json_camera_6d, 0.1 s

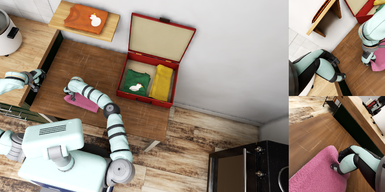R -484 -7 1269, 4 43 90, -95 -27 17, 4, tips 14 33 103, 17 49 105, 3 49 104. L -563 -86 1043, -12 37 92, -23 89 -39, 32, tips 13 -17 104, 18 -62 105, 3 -61 105. Base. Camera 2036, 12 -38 -92
{"right": {"position": [-0.484, -0.007, 1.269], "rotation": [-0.317, 0.862, -0.395, -0.947, -0.269, 0.173], "gripper": 0.004, "thumb": [0.014, 0.033, 0.103], "index": [0.017, 0.049, 0.105], "middle": [0.003, 0.049, 0.104]}, "left": {"position": [-0.563, -0.086, 1.043], "rotation": [0.965, 0.260, 0.025, -0.230, 0.890, -0.394], "gripper": 0.032, "thumb": [0.013, -0.017, 0.104], "index": [0.018, -0.062, 0.105], "middle": [0.003, -0.061, 0.105]}, "base": [0.000, 0.000, 0.000]}

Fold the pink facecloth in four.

{"right": {"position": [-0.483, -0.008, 1.265], "rotation": [-0.316, 0.860, -0.400, -0.948, -0.269, 0.172], "gripper": 0.000, "thumb": [0.016, 0.059, 0.090], "index": [0.017, 0.031, 0.097], "middle": [0.004, 0.042, 0.101]}, "left": {"position": [-0.563, -0.087, 1.044], "rotation": [0.965, 0.260, 0.025, -0.229, 0.890, -0.394], "gripper": 0.032, "thumb": [0.013, -0.017, 0.105], "index": [0.018, -0.062, 0.105], "middle": [0.003, -0.061, 0.105]}, "base": [0.000, 0.000, 0.000]}
